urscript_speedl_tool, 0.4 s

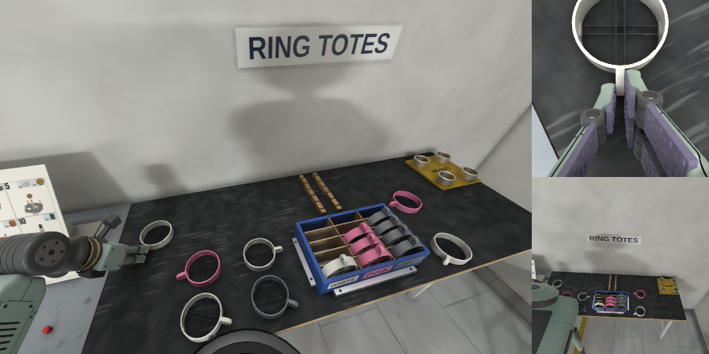R -352 519 288, 11 87 49, 97 0 -23, 8. Base. Head -13 40. Camera 546, 0 64 77, 100 0 0

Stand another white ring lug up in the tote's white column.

speedl(in_tool([0.017, 0.000, -0.030, 0.00, 0.00, 0.00]), a=5)
rq_move(255)
set_base([0.000, 0.000, 0.000])
set_head([0.00, 0.00])
